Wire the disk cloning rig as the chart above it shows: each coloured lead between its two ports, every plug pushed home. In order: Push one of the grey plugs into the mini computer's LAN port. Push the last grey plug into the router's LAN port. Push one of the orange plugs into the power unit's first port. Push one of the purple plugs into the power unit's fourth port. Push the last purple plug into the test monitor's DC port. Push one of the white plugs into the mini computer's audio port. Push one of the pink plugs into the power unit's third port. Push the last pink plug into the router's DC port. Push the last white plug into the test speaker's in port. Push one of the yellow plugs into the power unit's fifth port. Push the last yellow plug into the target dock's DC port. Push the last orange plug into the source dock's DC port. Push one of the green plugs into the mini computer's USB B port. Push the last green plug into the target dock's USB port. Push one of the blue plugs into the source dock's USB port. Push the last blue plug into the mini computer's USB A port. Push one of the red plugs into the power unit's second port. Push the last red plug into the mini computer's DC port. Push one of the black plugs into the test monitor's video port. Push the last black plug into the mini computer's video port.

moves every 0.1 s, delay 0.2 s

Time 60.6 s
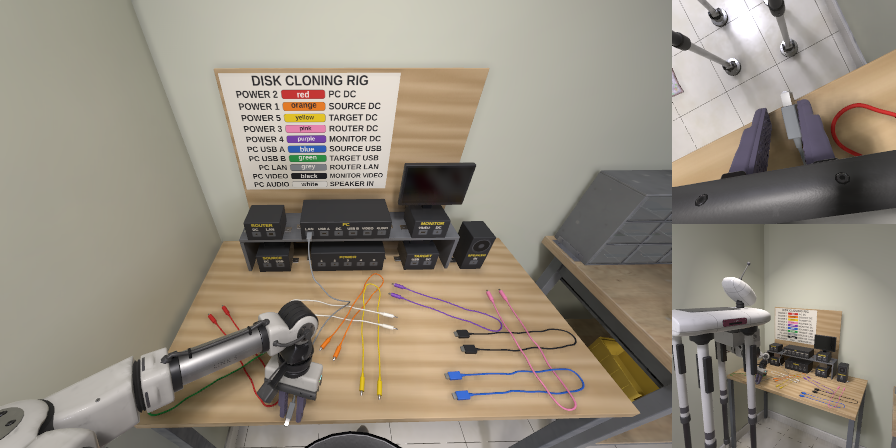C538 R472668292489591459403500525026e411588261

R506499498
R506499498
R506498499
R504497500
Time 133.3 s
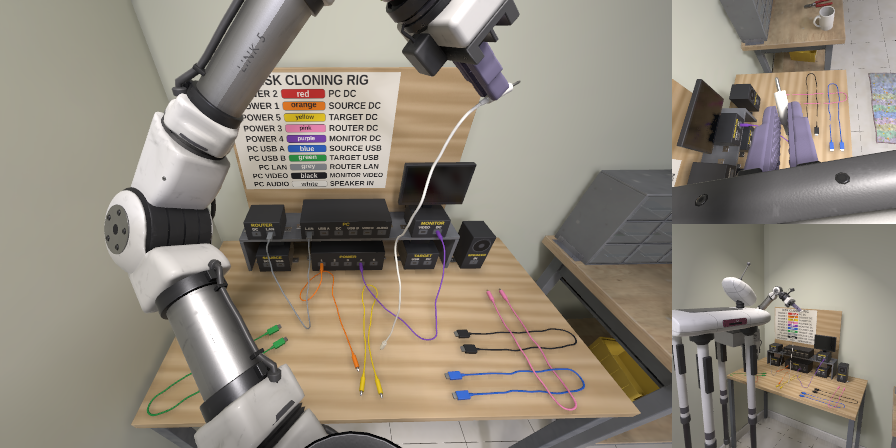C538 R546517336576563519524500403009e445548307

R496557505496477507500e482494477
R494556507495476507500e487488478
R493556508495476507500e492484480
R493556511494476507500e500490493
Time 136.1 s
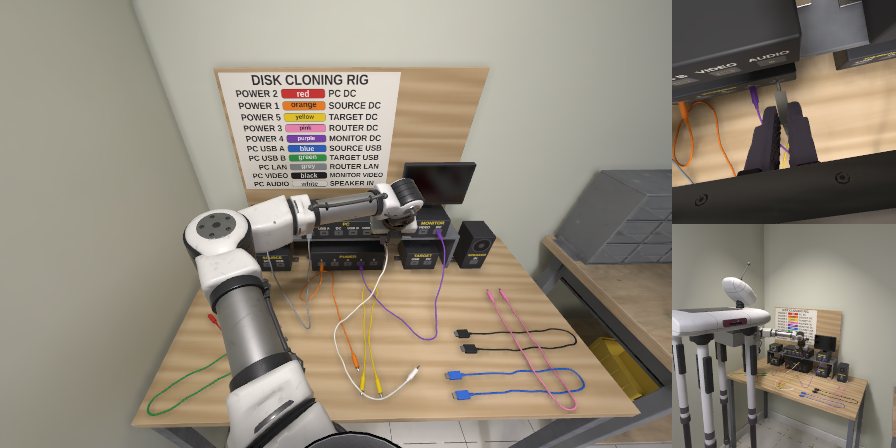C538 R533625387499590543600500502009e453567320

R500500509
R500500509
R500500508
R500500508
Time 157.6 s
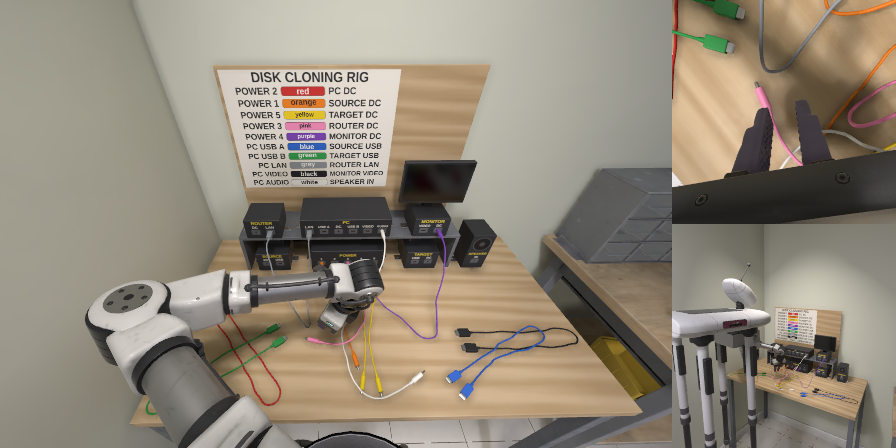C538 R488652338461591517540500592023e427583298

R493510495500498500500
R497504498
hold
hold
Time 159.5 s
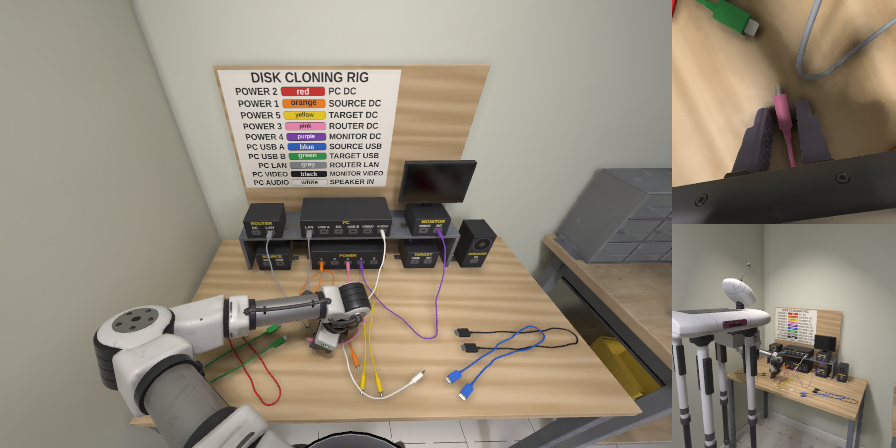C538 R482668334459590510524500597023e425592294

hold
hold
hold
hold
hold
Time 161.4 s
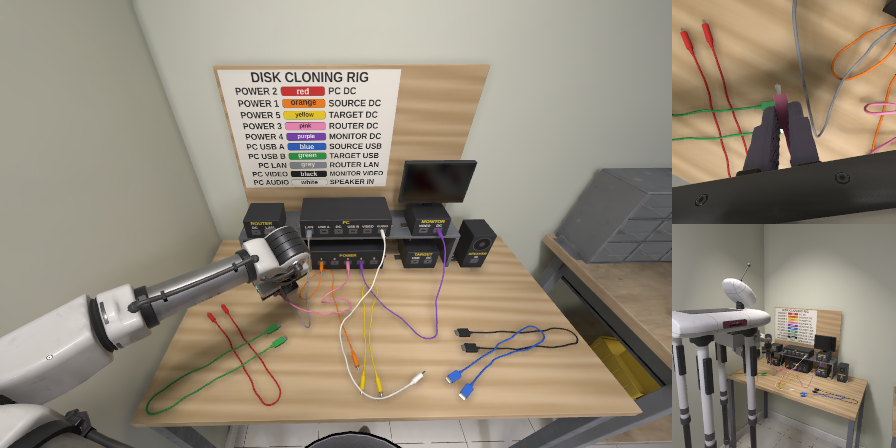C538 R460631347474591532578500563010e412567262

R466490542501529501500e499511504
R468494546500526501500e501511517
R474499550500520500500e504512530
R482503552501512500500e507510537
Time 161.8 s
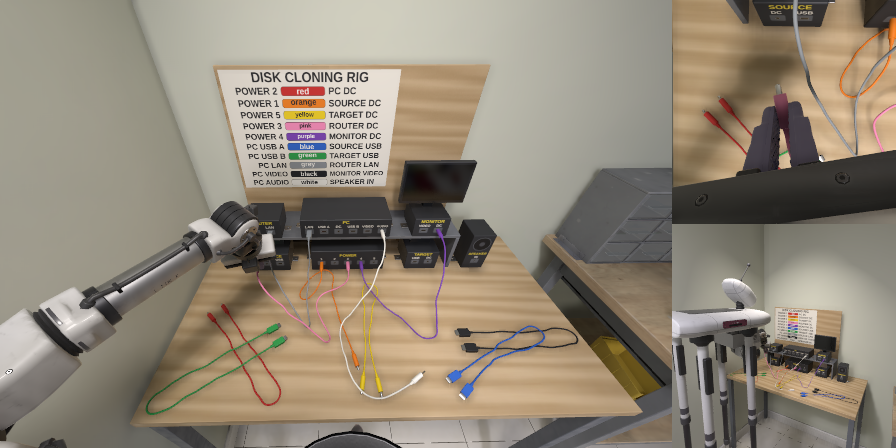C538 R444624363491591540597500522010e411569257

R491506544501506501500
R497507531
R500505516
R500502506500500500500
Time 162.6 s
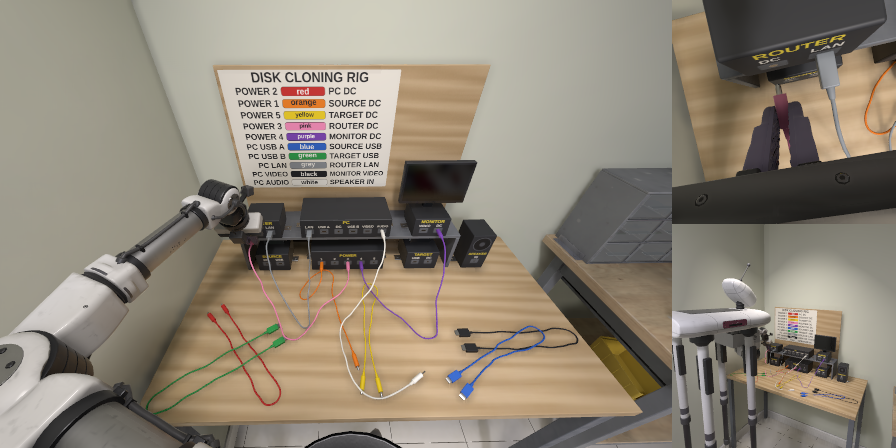C538 R435626386499591541600500502010e415575274

R500501505500500501500
R499503509499500502500
R499503511
R500501509
R500500508
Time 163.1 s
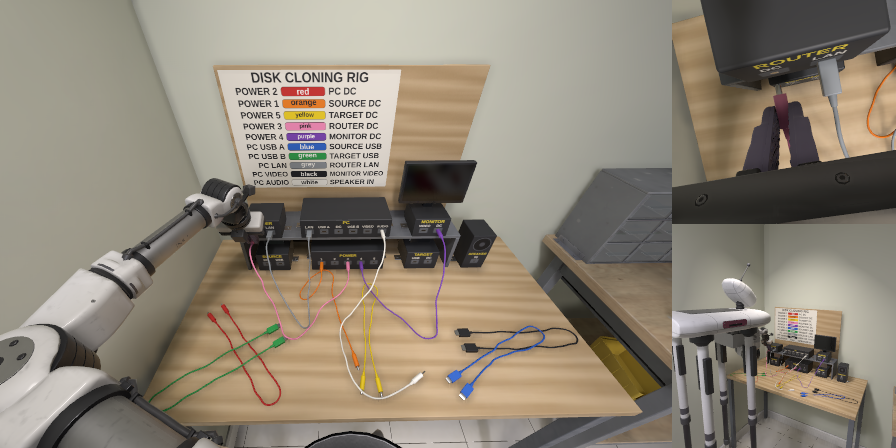C538 R435626388498591540600501502010e415575276

R500500507
R500500508
R500500509
R500500510
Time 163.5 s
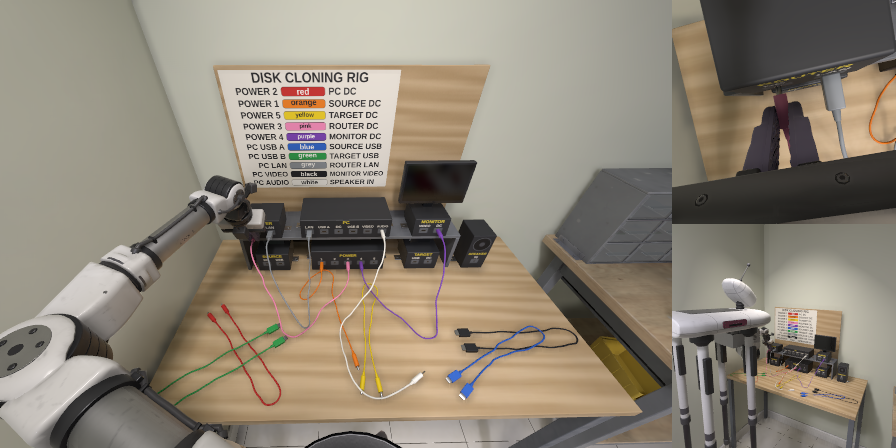C538 R435626391498592540600502502010e417575279

R500500511
R500501510502500500500
hold
hold
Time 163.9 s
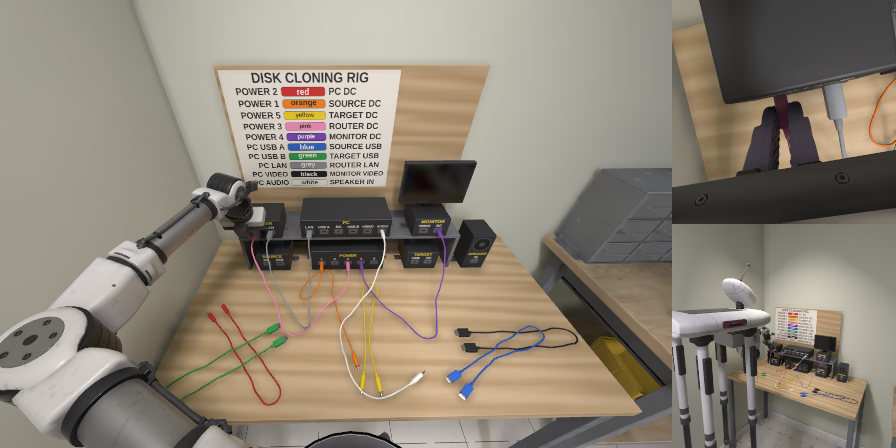C538 R435626393498592538600502502011e418575282

R500500503
R501500500502500500513
R501499499
Re499497497
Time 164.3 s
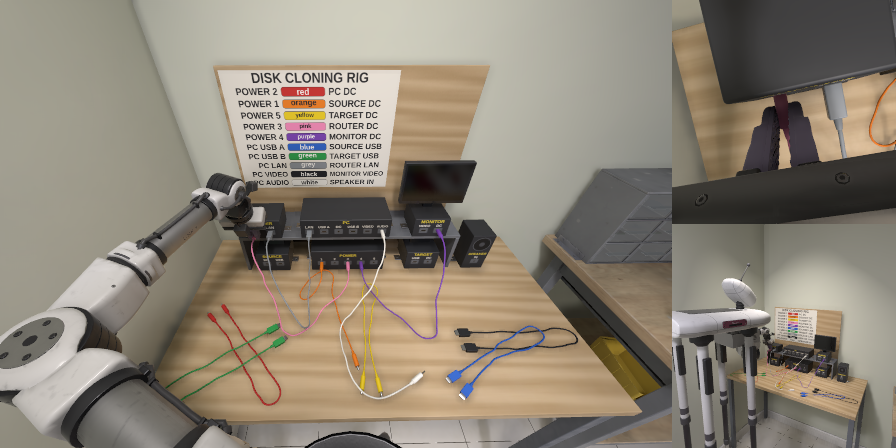C538 R435626393498592539600502502010e418575282

hold
R501499500501500500500
hold
R499499498
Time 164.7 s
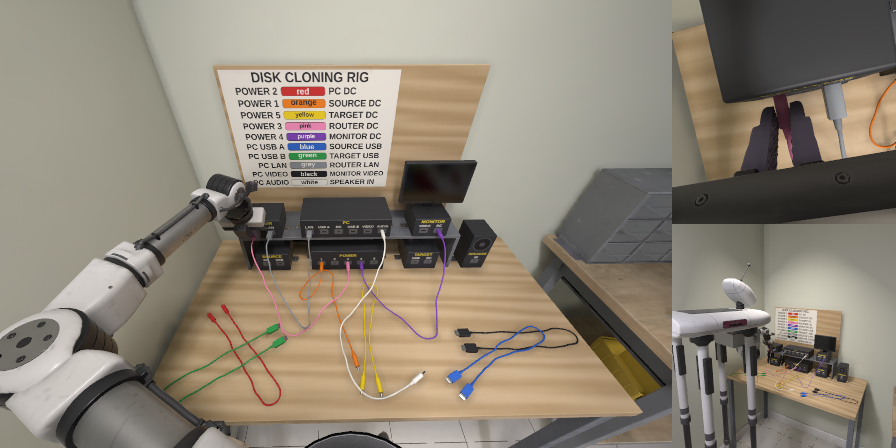C538 R436626393498592540600502502020e417574281

R500494493
R501487484
R506484471
R511485458500501500511e489489464
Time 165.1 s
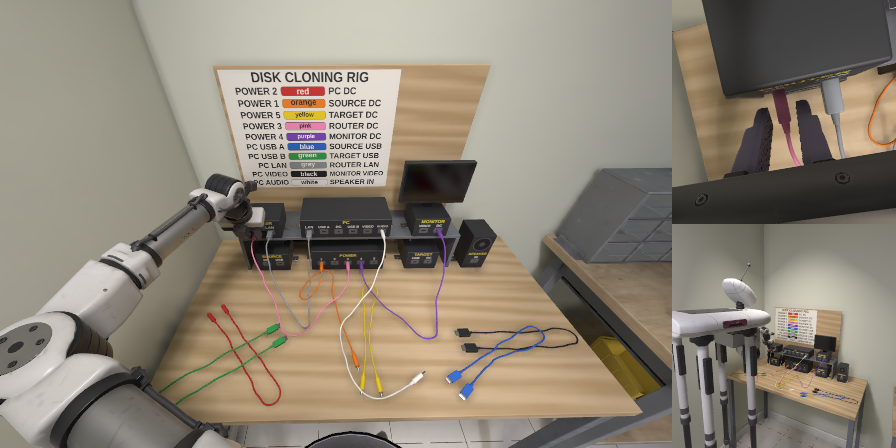C538 R436625391498592540600502502023e417574279

R522490449500505500500e489490459
R532493446500510500500e490495457
R540498448499515500500e492500462
R543502453499519499500e495503470
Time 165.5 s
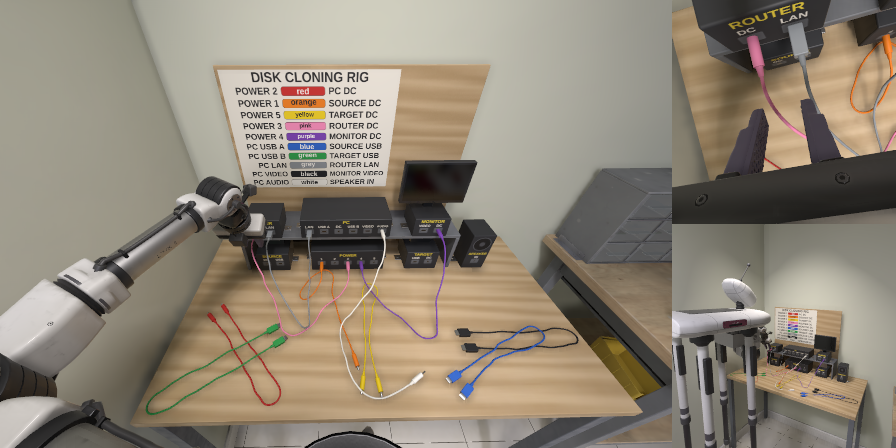C538 R442619374499591541600502498035e413570267

R545505458500523499500
R545507461500524499500
R546509464500525500500e498513488
R547510466499525500500e498511493
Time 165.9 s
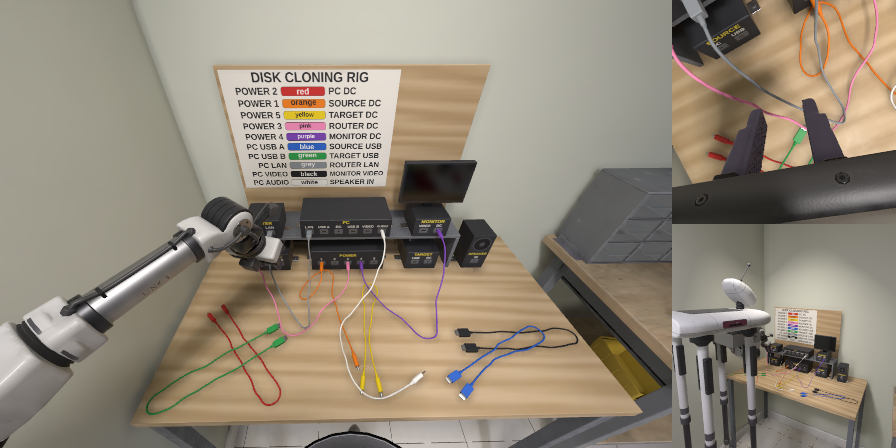C538 R458620356510591540596502472034e410571253

R548512467499525500500e499509498
R548512468500525499500e499512500
R548513470500524499500e500513507
R549514471500524499500e501511513
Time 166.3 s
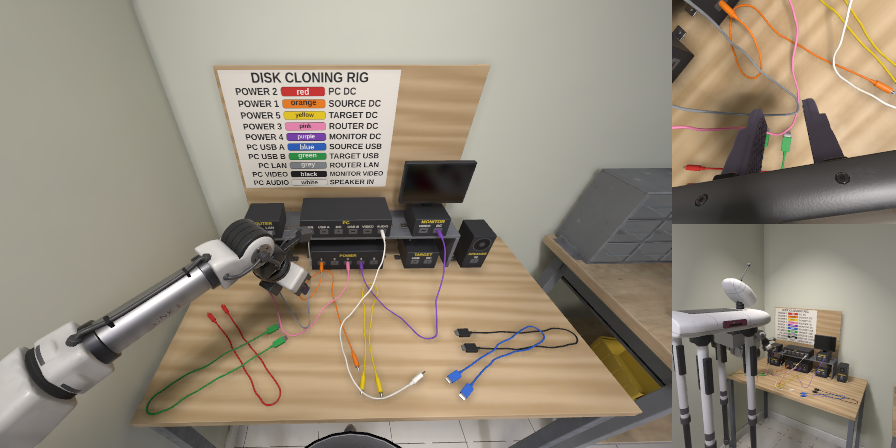C538 R477624342523591534581502441034e410576250

R549516472499524499500e502512520
R549517472499525499500e502511524
R548517474500525500500
R548520475500524500500
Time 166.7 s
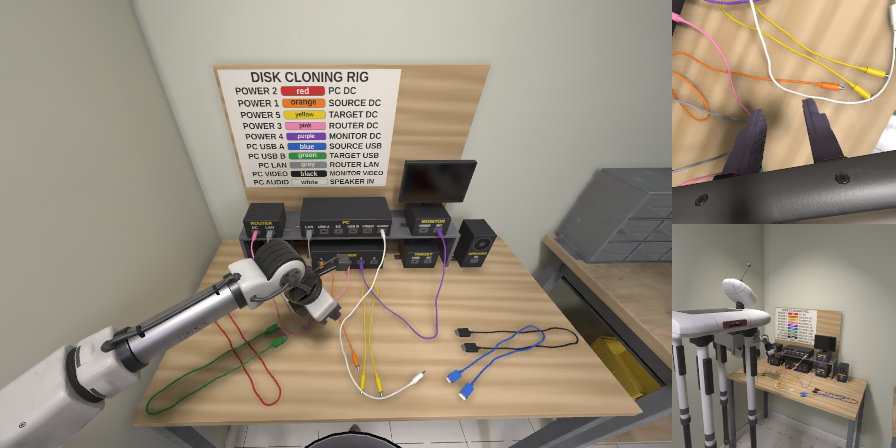C538 R494629332532591526560501420034e410580254

R549521476500524499500
R549522476500523499500e514514544
R550525477500521499500e517513548
R550529478500519500500
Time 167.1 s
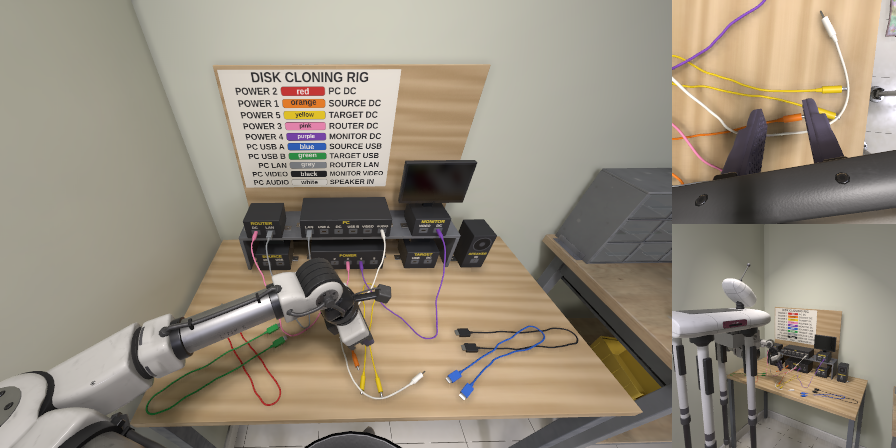C538 R516638321540591511526500403034e413586268

R547533480500514500500
R542534484500509500500
R529531489500505499500
R517524494
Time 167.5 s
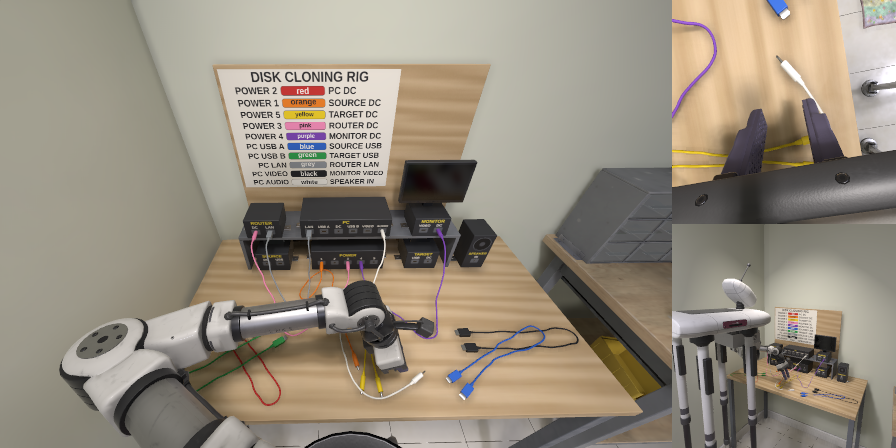C538 R535650312542591502503500400034e421592288

R507513498
hold
hold
R499500500
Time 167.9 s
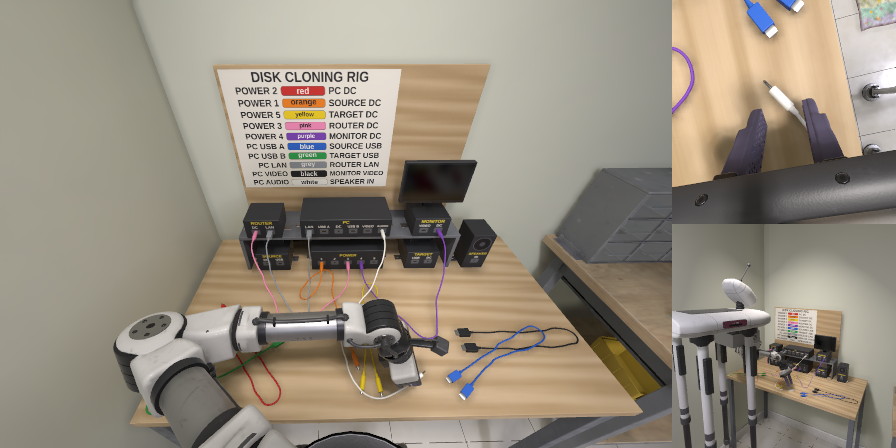C538 R542658310542591500499500400034e428599296

hold
R502502501499497501496
R505506502499493502500
R507510503500489502500
R506513502500485503500
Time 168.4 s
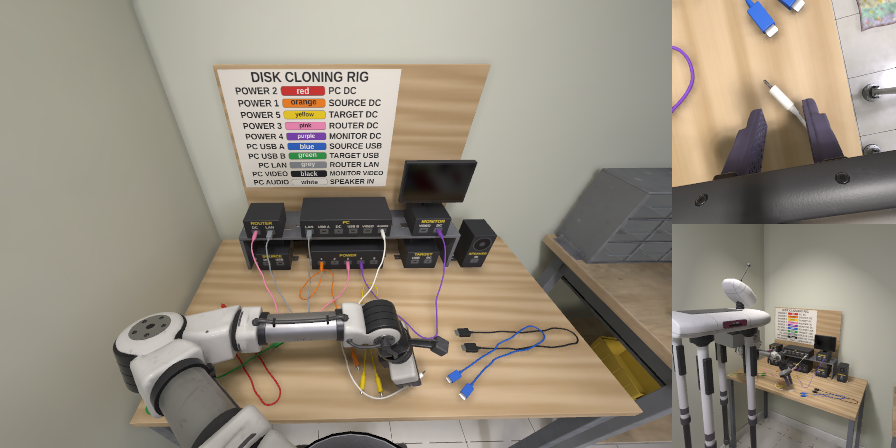C538 R542658310542591501501500400034e428599296

R505514501499486503500
R503514500499489503500
R501515500
R500514500500498501500
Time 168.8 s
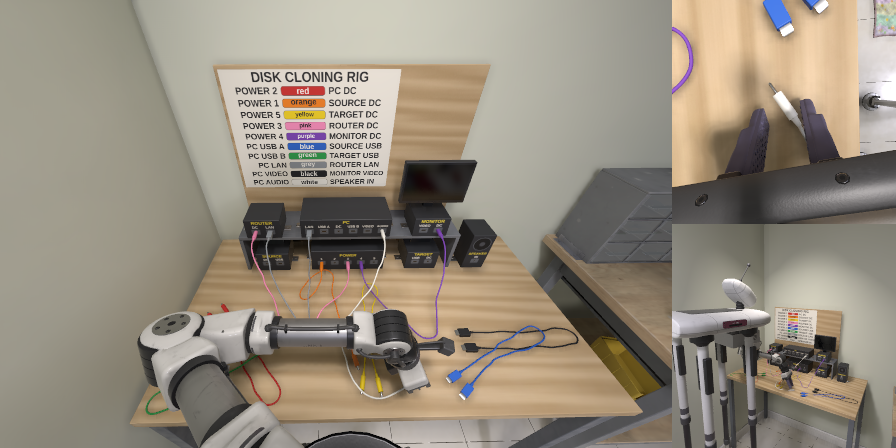C538 R545663311538592507519500402030e432605299

R500511500500499500500
R500505500
hold
hold
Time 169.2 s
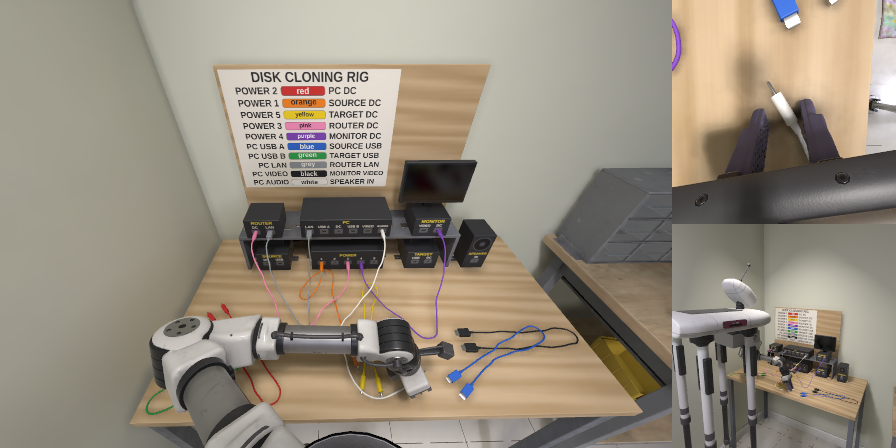C538 R545668311536593509524500403030e433608300

R500501501500500500470
hold
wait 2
R500501498
hold
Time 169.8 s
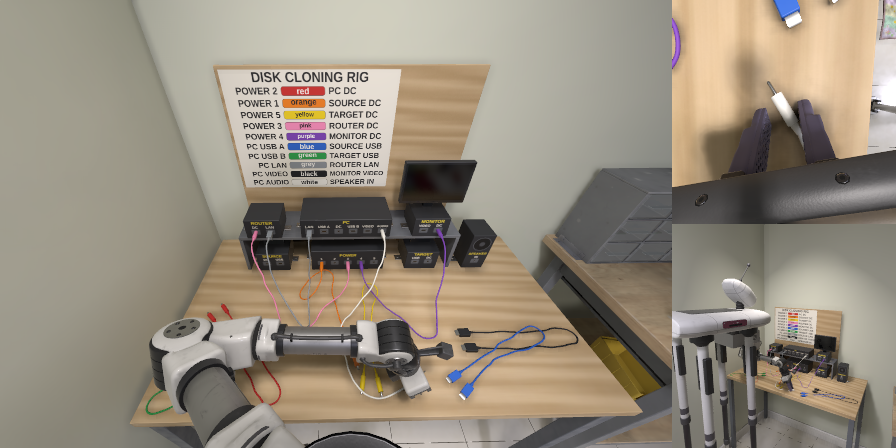C538 R545668311536593509524500403020e433609299

hold
hold
R500491501
R501481503
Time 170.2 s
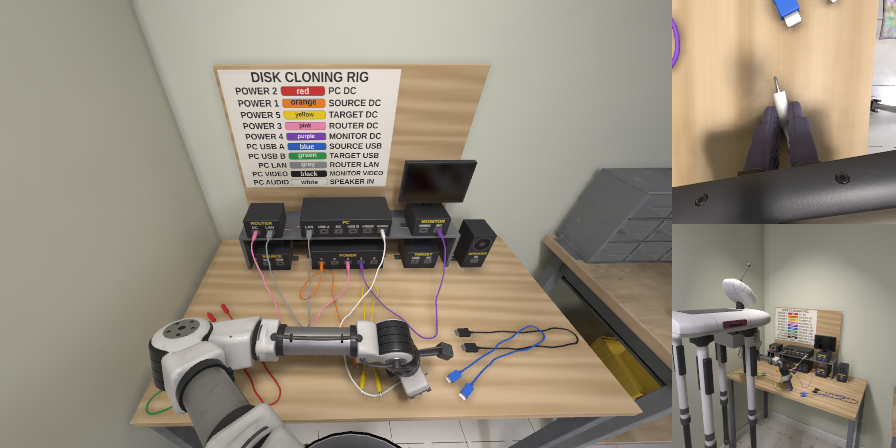C538 R545668311536593509524500403010e433608299

R503466510500499500500e502480511
R506455516500497500500
R511448524500492500500
R518447529500487500500
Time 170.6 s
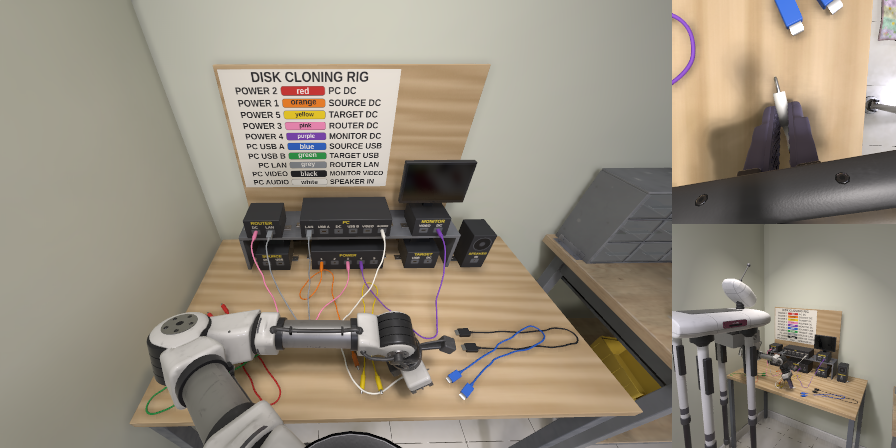C538 R545664312536593509524500403010e433605301

R525451533500483500500e530477534
R530458536500480500500e537475536
R534466537500478500500e542478535
R538472539500477500500e547481533
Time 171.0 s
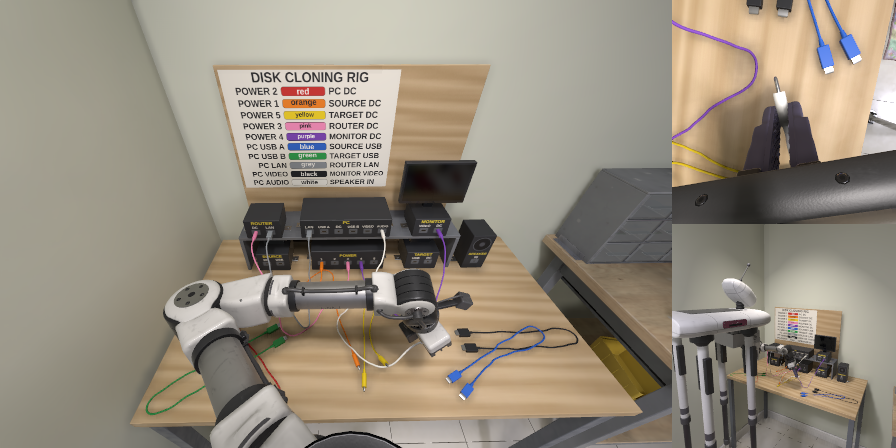C538 R550643322534593514537500407010e441595312

R541478539500477500500e552482531
R544484540500477500500e553483527
R545490540500477499500e555488522
R546494541500477499500e556489518
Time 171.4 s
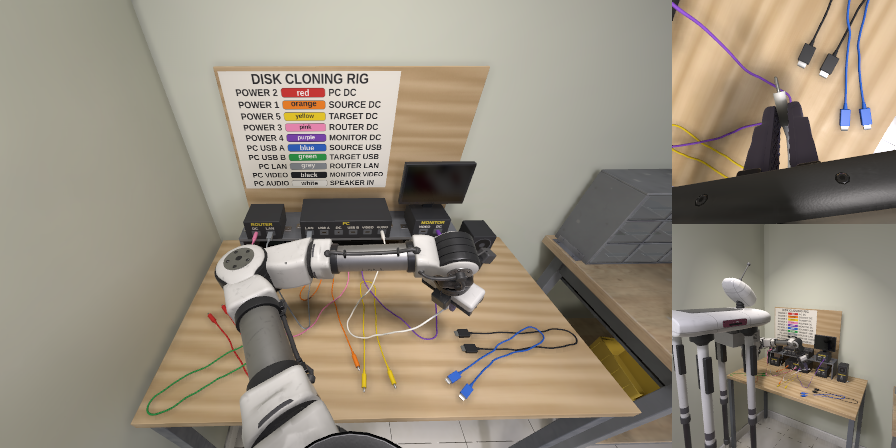C538 R564631337529593523563500422010e460588325

R546503539500477500500e559493515
R546507540501477500500
R545512539501477500500
R544517538500477500500
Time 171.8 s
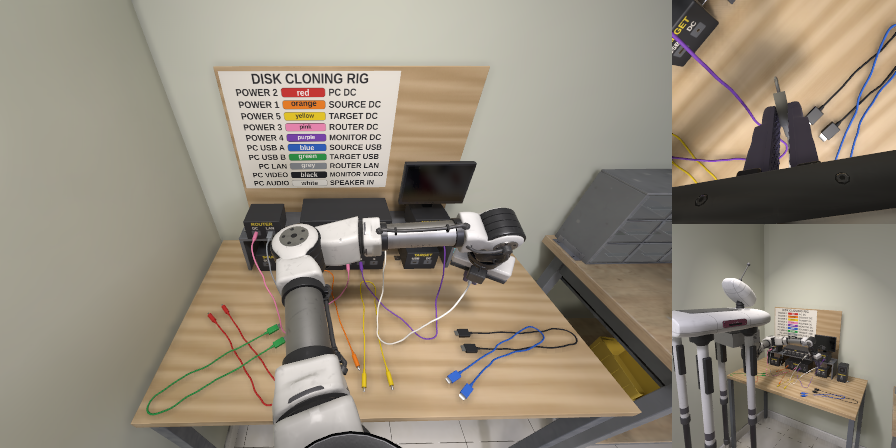C538 R585627355519593531586499450010e483583333

R543524537500478500500
R541531538500479500500e562508493
R537540536501481500500
R532546534501485500500
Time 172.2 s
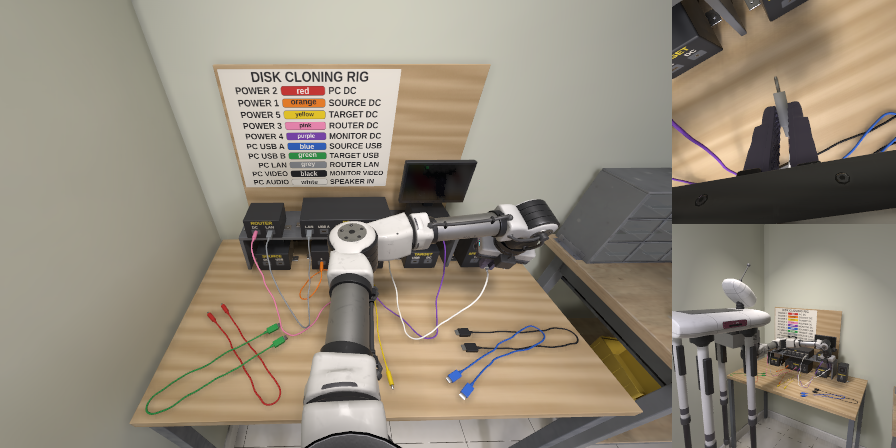C538 R602632370508593535598500479010e509584334

R523551528501491500500
R515549523501495500500
R506538518
R501525515
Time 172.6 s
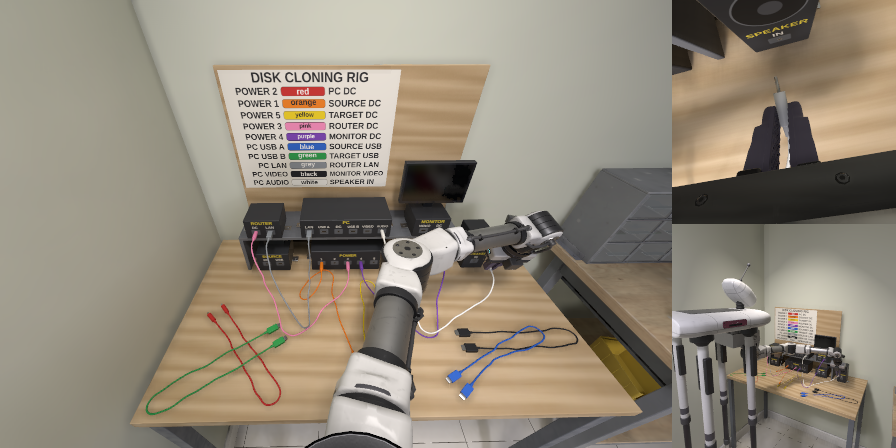C538 R616649382499593536600500501010e531591329

R499513510
R499506504
hold
hold
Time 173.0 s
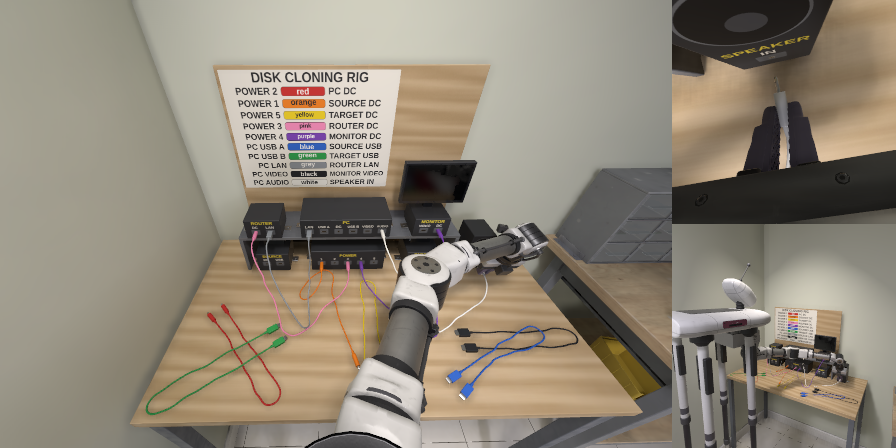C538 R617660388499593537600500502010e538596325

hold
R500499504498500500500
R499499508497501500500
R499499510497501500500
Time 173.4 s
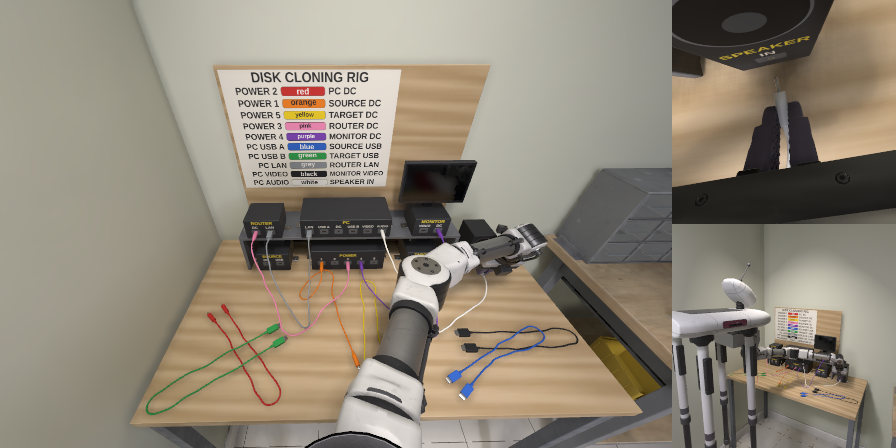C538 R617661388499593537600500502010e538596325

R499500509498500501500
R500500508
R500500509
R500500510
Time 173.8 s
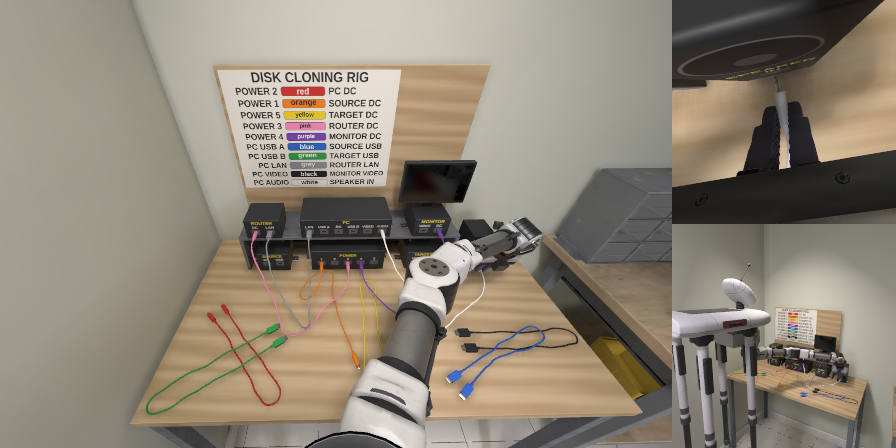C538 R617661391499594533600501501010e542596323

R500500510
R500500511
R500500512
hold
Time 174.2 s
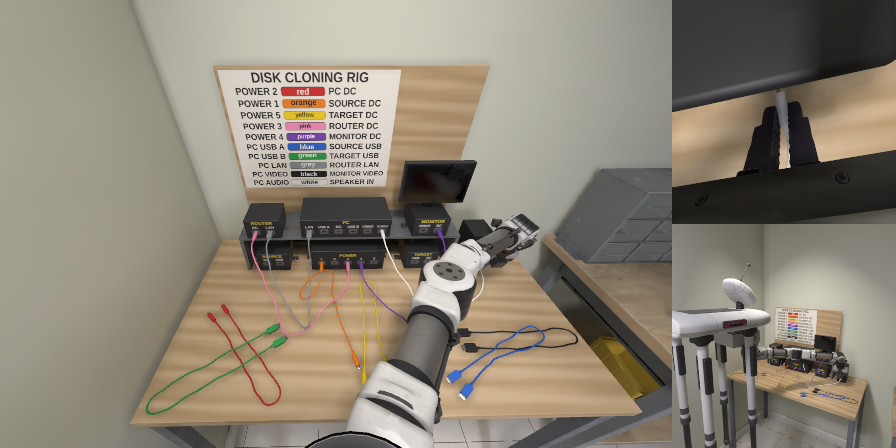C538 R617660395498595532600501502010e547595320

hold
R500500509503501499500
hold
hold
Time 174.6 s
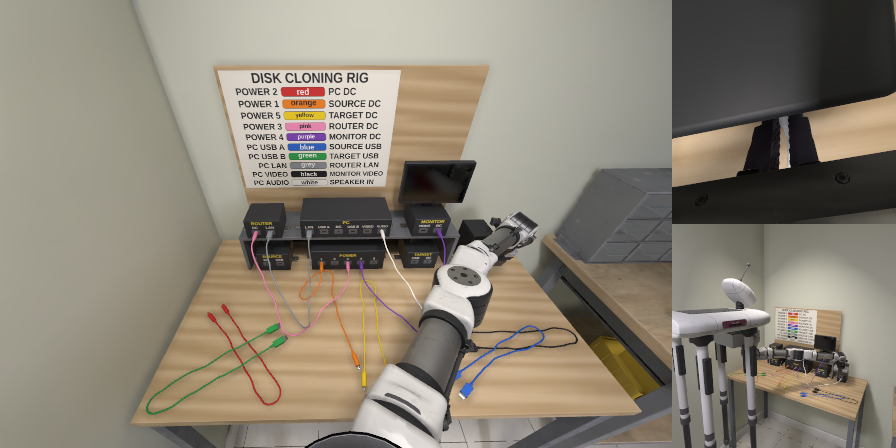C538 R617660396498595531600502502010e552594318

hold
R500500503
R499500500502500499512
R499500499
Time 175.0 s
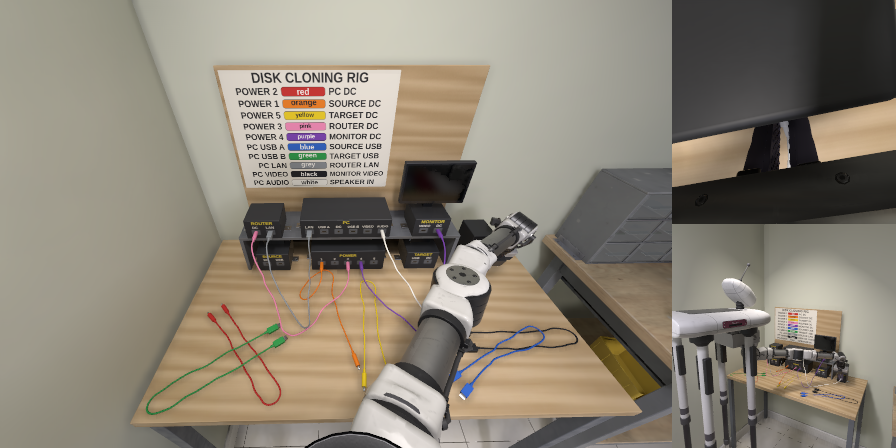C538 R617660396498595531600502502010e551594318

hold
hold
R500498499
R500491494
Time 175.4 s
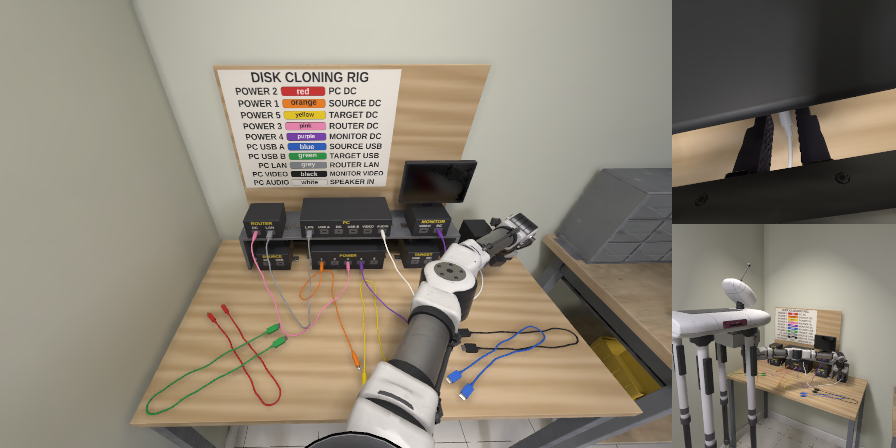C538 R617660396499594533600501502022e547595320

R499482487e477491513
R492475478500501500500e463487521
R483473471500503501503
R473475466501509500500
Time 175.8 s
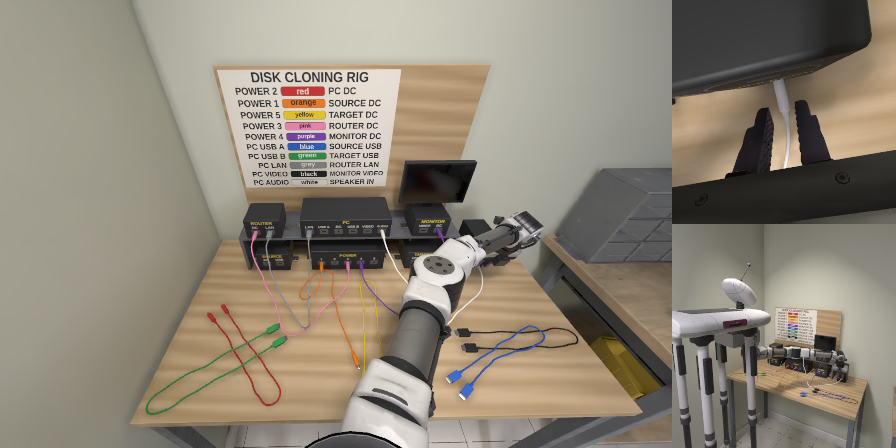C538 R616656392499594533600501501022e543594323

R466477464502516500500
R462483465502523500500
R463487468502529500500e433495509
R466491472503532499500e434498503
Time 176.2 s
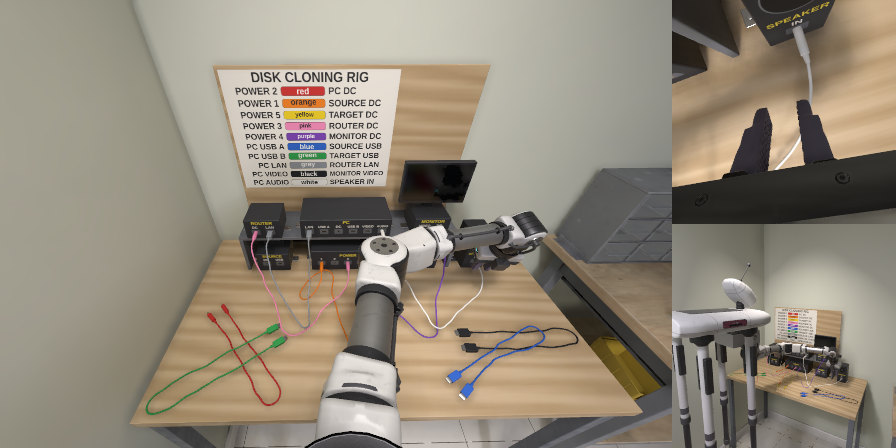C538 R606646379504593535599501486025e519590332

R468492475503534498500e439498499
R470494476503535498500
R469496478502535498500
R469495478502535498500
